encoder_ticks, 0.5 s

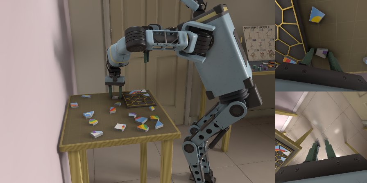R joints 107 26 -76 103 -97 100 75, 477 -88 151, 0 1 -100, 0 -100 -1, 27. L joints -51 135 50 95 96 -58 -29, 521 309 17, 0 0 -100, 96 27 0, 48. Torso joints 401. Base. Camera -124 1465 542, 37 -86 -35, -92 -39 -1
3267,2349,1178,3225,950,3191,2904,27,1468,3581,2617,3129,3146,1385,1715,48,401,0,0,2048

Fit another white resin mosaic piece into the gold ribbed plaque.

3267,2349,1178,3225,950,3191,2904,27,1469,3581,2617,3130,3146,1384,1715,30,401,0,0,2048
